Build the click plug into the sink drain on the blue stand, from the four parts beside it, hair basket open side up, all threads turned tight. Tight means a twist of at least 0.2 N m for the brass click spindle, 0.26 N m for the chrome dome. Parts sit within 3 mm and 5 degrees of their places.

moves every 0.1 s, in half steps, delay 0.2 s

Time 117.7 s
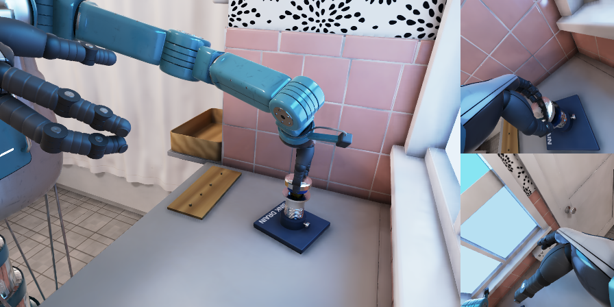C526 R474519322584533543531534411096t515488623i521606624m504606625e403563308 L542586399500600500466500406054t515490624i524421625m506420625e480526423

L500502503500598500500m500505499
L500500503500602500500t500486498i500506499m500507498
L500500503500602500500t499486498m500507499
L502502504499602501500e478480589
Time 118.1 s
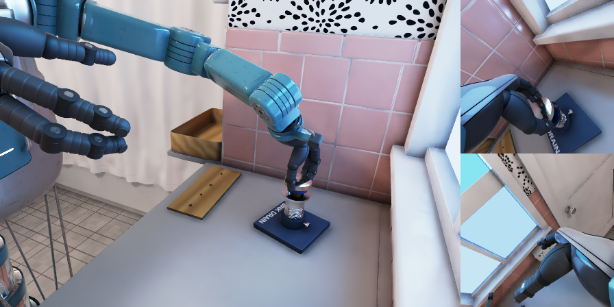C526 R474519322584533543531534411096t515488623i521606624m504606625e403562308 L542586398500600500427500432051t516487624i523421626m506420625e479526438

L502500504499604501500t498485498
L500500503500602500500
L502502504499592499500e486482542
L503502503497582500500
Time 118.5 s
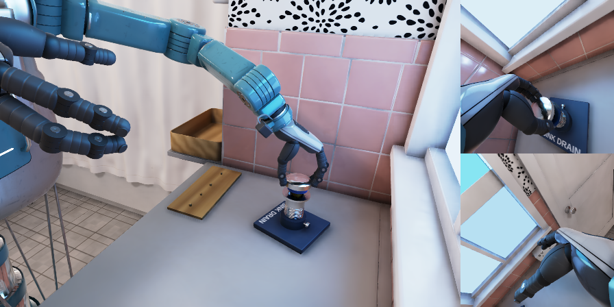C526 R474519322584533543531534412096t515488623i521606624m504606625e402562308 L542586398499600500400499499051t517487624i524422625m506421625e475522456

L503500503500576500500
L504500504500572500500
L504500504500570500500
L506500503499572499500
